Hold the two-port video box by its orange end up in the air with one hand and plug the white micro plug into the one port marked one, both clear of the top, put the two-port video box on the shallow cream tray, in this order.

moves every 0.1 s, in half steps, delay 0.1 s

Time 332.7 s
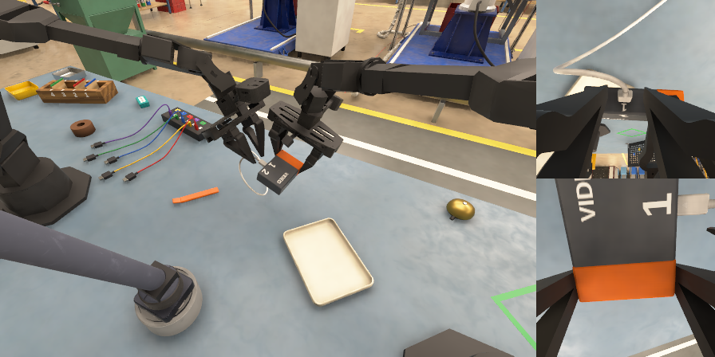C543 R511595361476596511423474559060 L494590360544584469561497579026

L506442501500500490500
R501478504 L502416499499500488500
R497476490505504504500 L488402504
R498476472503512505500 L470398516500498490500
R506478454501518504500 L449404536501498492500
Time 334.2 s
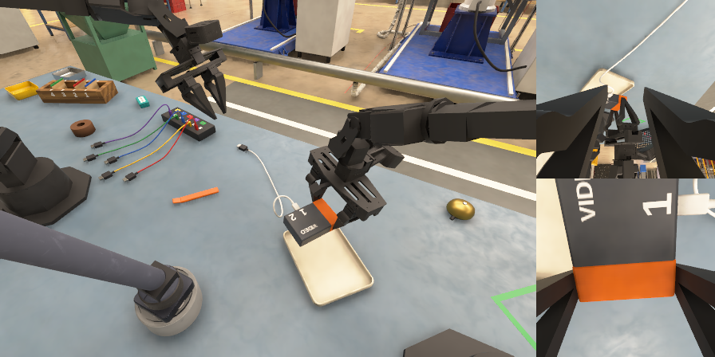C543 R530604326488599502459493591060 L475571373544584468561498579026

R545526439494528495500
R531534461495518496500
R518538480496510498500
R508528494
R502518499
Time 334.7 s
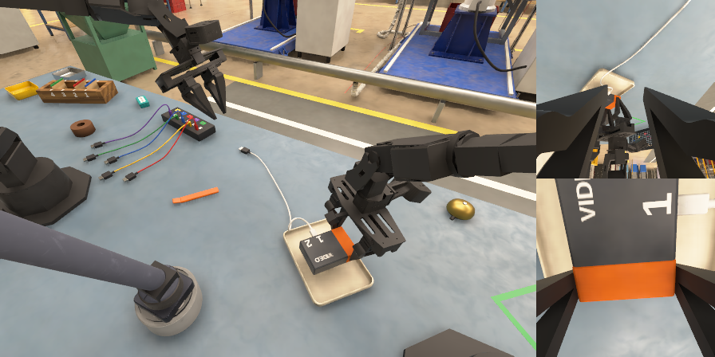C543 R536611318492600498470499595060 L475571373544584468561498579026

hold
hold
R501508502
R503518500
R503524500
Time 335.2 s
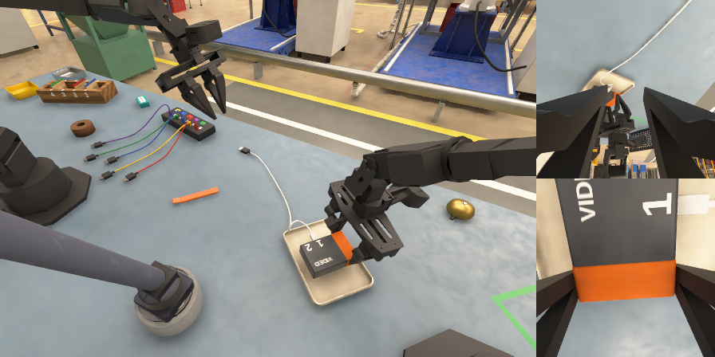C543 R536613317492600498470499595060 L475571373544584468561498579026

R504524502498504501500
R504518502
hold
hold
hold
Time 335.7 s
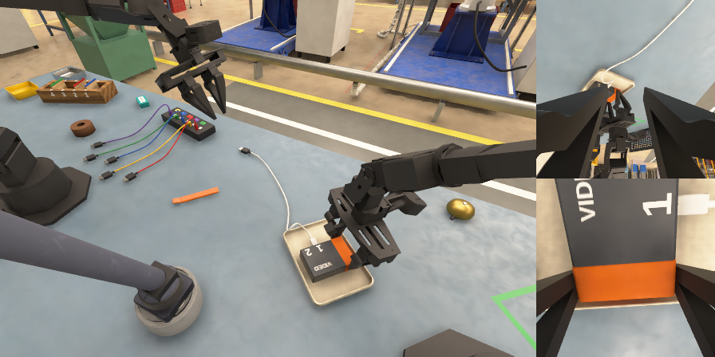C543 R536616317491600497471500596060 L475571373544584468561498579026

hold
R501500502501500502510
hold
hold
hold
R502488506503502500500
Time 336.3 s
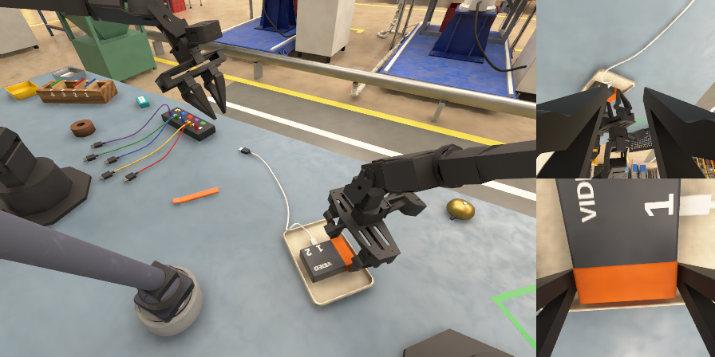C543 R536617317491600497471500596066 L475571373544584468561498579026

R498462514506502501500
R497432517508502501500
R499402516
R506392501
R520396473504502502500
R527402459
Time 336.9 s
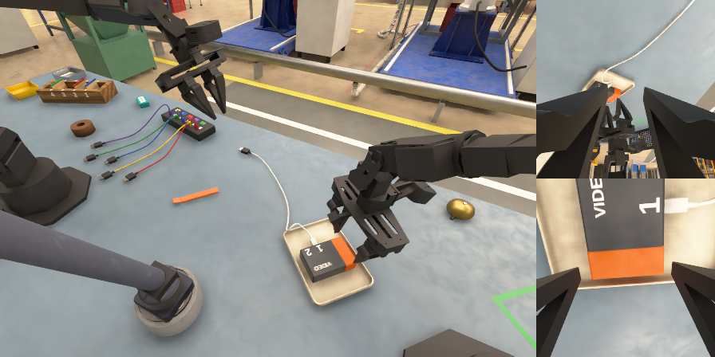C543 R537605316492600498471500596066 L474571373544584468561498579026

R526406464507502503500
R521420478
R513444491507502503500
hold
hold
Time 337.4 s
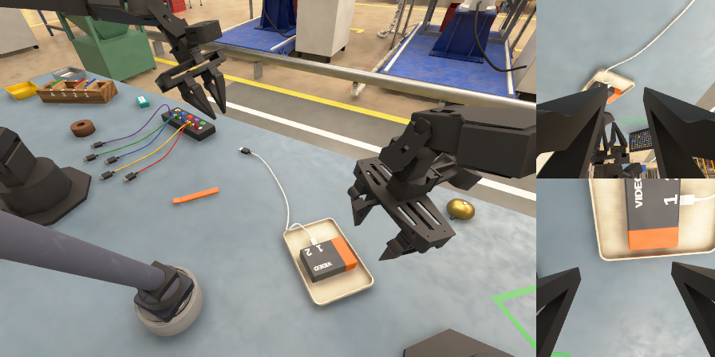C543 R541592309491600498471499596066 L474571373544584468561498579026

hold
hold
hold
hold
hold
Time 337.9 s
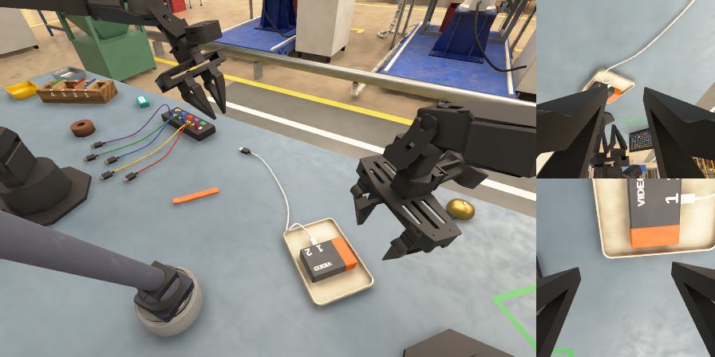C543 R541591309491600498471499596066 L474571373544584468561498579026

hold
hold
hold
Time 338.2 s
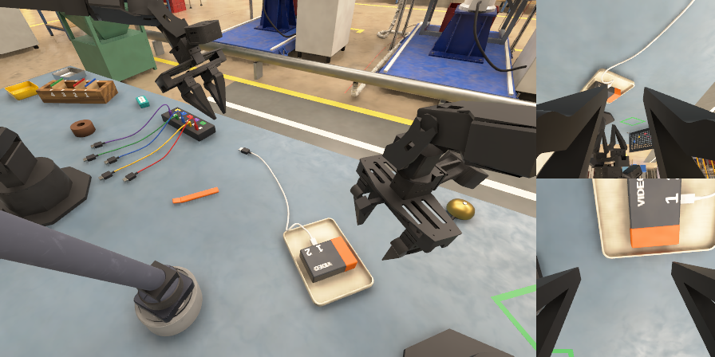C543 R541591309491600498471499596066 L474571373544584468561498579026

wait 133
L501474502
done
